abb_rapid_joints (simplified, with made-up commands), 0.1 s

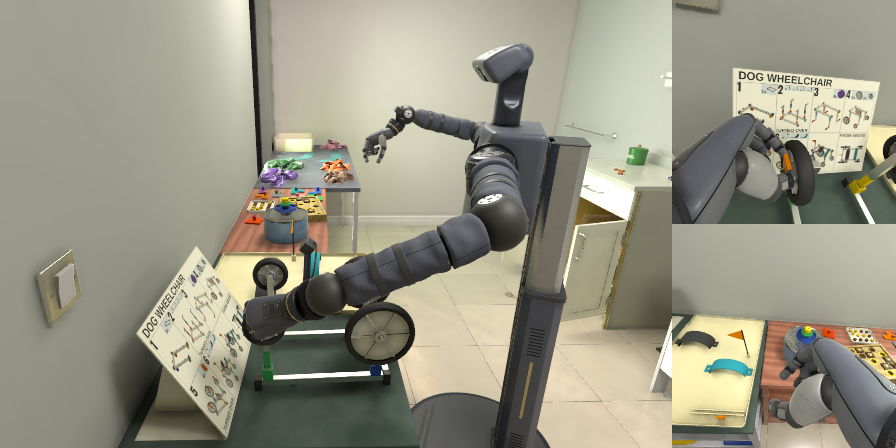R joints 67 82 -55 106 104 -58 26, 511 -329 1171, -5 50 -87, 100 9 0, 16, tips 15 25 125, 15 69 126, 6 43 74, -10 40 66, -22 39 60. L joints 83 98 -107 77 158 -32 -19, 465 613 1025, 37 -61 -70, -85 -53 1, 8, tips 13 -32 124, 15 -64 125, 7 -45 63, -10 -43 56, -22 -42 51. Torso joints 776. Base. Camera 56 1298 1523, 33 -88 -35, -94 -35 1
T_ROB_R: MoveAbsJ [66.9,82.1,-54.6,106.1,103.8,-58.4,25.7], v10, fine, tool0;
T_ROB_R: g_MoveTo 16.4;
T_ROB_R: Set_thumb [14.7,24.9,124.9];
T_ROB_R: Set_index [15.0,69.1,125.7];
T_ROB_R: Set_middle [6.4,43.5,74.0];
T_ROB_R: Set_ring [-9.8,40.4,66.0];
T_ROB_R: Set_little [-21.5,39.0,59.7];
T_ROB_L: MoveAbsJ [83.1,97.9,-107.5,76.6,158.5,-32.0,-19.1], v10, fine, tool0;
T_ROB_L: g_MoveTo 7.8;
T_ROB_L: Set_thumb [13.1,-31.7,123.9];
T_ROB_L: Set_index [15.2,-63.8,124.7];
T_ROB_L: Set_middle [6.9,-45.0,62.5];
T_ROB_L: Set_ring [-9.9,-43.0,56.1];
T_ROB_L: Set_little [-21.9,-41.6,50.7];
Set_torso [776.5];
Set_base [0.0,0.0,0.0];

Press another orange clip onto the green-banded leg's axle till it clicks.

T_ROB_R: MoveAbsJ [66.9,81.9,-54.6,106.0,103.7,-58.4,25.7], v10, fine, tool0;
T_ROB_R: g_MoveTo 16.3;
T_ROB_R: Set_thumb [14.6,25.0,124.9];
T_ROB_R: Set_index [14.9,68.7,125.7];
T_ROB_R: Set_middle [6.2,42.8,73.5];
T_ROB_R: Set_ring [-9.8,40.4,66.2];
T_ROB_R: Set_little [-21.3,39.0,59.8];
T_ROB_L: MoveAbsJ [83.1,97.0,-107.4,75.2,158.2,-33.3,-19.9], v60, fine, tool0;
T_ROB_L: g_MoveTo 0.0;
T_ROB_L: Set_thumb [18.1,-49.6,117.9];
T_ROB_L: Set_index [18.2,-45.9,118.6];
T_ROB_L: Set_middle [6.9,-45.1,62.4];
T_ROB_L: Set_ring [-10.0,-42.8,56.0];
T_ROB_L: Set_little [-21.5,-41.7,51.0];
